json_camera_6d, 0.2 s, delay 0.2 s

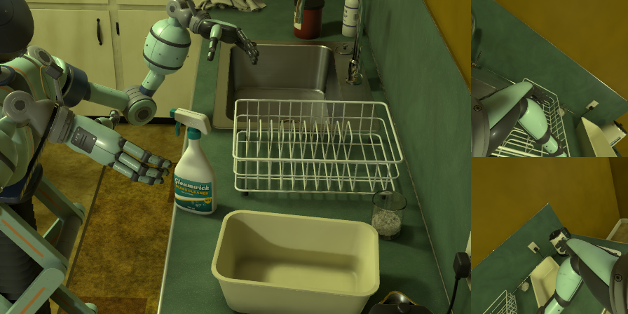R -161 -31 1271, 65 0 76, 62 57 -54, 96, tips 15 -36 106, 21 130 107, 4 130 109, -13 131 105. L -6 -259 1829, 19 82 -54, -97 8 -22, 96, tips 15 12 123, 21 -106 124, 4 -106 125, -13 -107 122. Camera 1097, 1 -83 -56
{"right": {"position": [-0.161, -0.031, 1.271], "rotation": [0.432, -0.823, -0.368, 0.623, 0.568, -0.538], "gripper": 0.096, "thumb": [0.015, -0.036, 0.106], "index": [0.021, 0.130, 0.107], "middle": [0.004, 0.130, 0.109], "ring": [-0.013, 0.131, 0.105]}, "left": {"position": [-0.006, -0.259, 1.829], "rotation": [0.133, -0.567, -0.813, -0.973, 0.083, -0.217], "gripper": 0.096, "thumb": [0.015, 0.012, 0.123], "index": [0.021, -0.106, 0.124], "middle": [0.004, -0.106, 0.125], "ring": [-0.013, -0.107, 0.122]}}

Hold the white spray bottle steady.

{"right": {"position": [-0.142, 0.007, 1.288], "rotation": [0.462, -0.808, -0.366, 0.647, 0.589, -0.485], "gripper": 0.096, "thumb": [0.015, -0.036, 0.106], "index": [0.021, 0.131, 0.107], "middle": [0.004, 0.129, 0.109], "ring": [-0.013, 0.130, 0.105]}, "left": {"position": [-0.006, -0.259, 1.829], "rotation": [0.132, -0.568, -0.812, -0.973, 0.083, -0.216], "gripper": 0.096, "thumb": [0.015, 0.012, 0.123], "index": [0.021, -0.106, 0.124], "middle": [0.004, -0.106, 0.125], "ring": [-0.013, -0.107, 0.122]}}
